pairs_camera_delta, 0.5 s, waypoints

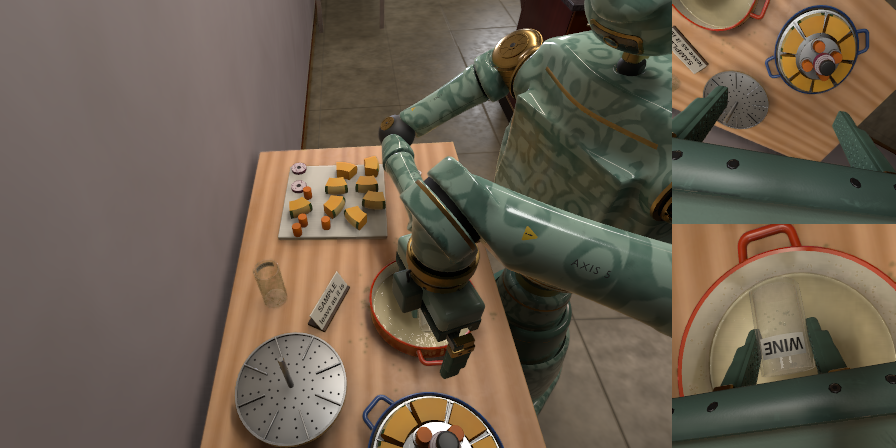R 202 192 901, 6 96 26, -100 5 4, 45. L 115 126 513, 6 67 74, 30 70 -65, 110. Base. Camera 867, -7 -66 -75

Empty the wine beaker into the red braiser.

R: position x=-2 y=-18 z=-19 rotation rx=+14.8 ry=+0.1 rz=-0.1 grip=-7 | L: position x=+0 y=+0 z=+0 rotation rx=+0.1 ry=+0.1 rz=-0.2 | base forward=+0 left=+0 turn_left=+0.0
